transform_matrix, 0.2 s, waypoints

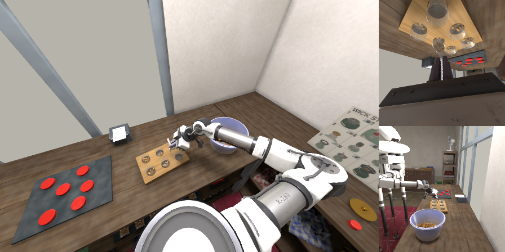R 651 86 913, 13 66 -74, -99 5 -13, 6. Base. Head -1 45. Camera 251 -1 1456, 70 -1 -71, -1 -100 0
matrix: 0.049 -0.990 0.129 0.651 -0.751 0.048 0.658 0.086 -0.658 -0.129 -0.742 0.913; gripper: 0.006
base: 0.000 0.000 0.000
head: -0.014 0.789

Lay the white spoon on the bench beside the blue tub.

matrix: 0.075 -0.995 0.072 0.718 -0.950 -0.049 0.310 0.065 -0.304 -0.092 -0.948 0.904; gripper: 0.004
